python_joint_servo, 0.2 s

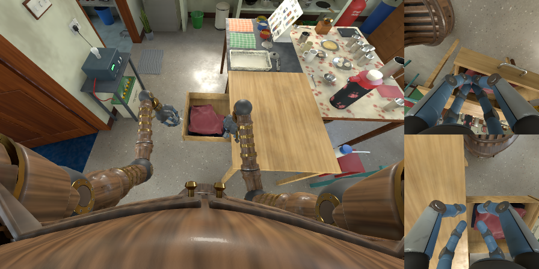R joints 12 0 -21 115 0 -111 -35, 527 -167 237, 6 0 -100, 71 70 5, 44, tips 0 -32 178, 32 0 179, 0 31 178, -31 0 179. L joints 20 15 -13 82 32 -102 -119, 629 206 166, -4 -48 -88, 44 78 -44, 7, tips 0 12 179, 12 0 179, 0 -15 179, -13 0 179. Torso joints 537. Base. Camera 98 3 1076, 44 2 -90, 4 -100 0
right.servo_j([0.204, -0.003, -0.370, 2.011, -0.007, -1.944, -0.611])
right.gripper.move(0.044)
right.move_thumb(0.000, -0.032, 0.178)
right.move_index(0.032, 0.000, 0.179)
right.move_middle(0.000, 0.031, 0.178)
right.move_ring(-0.031, 0.000, 0.179)
left.servo_j([0.348, 0.257, -0.221, 1.440, 0.553, -1.777, -2.084])
left.gripper.move(0.007)
left.move_thumb(0.000, 0.012, 0.179)
left.move_index(0.012, 0.000, 0.179)
left.move_middle(0.000, -0.015, 0.179)
left.move_ring(-0.013, 0.000, 0.179)
torso.move(0.537)
base.move(0.000, 0.000, 0.000)

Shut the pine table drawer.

right.servo_j([0.223, -0.060, -0.346, 2.086, -0.037, -1.940, -0.668])
right.move_index(0.031, 0.000, 0.179)
right.move_middle(0.000, 0.032, 0.179)
right.move_ring(-0.032, 0.000, 0.178)
left.servo_j([0.387, 0.253, -0.171, 1.375, 0.631, -1.719, -2.125])
left.gripper.move(0.000)
left.move_thumb(0.000, 0.007, 0.179)
left.move_index(0.007, 0.000, 0.179)
left.move_middle(0.000, -0.010, 0.179)
left.move_ring(-0.009, 0.000, 0.179)
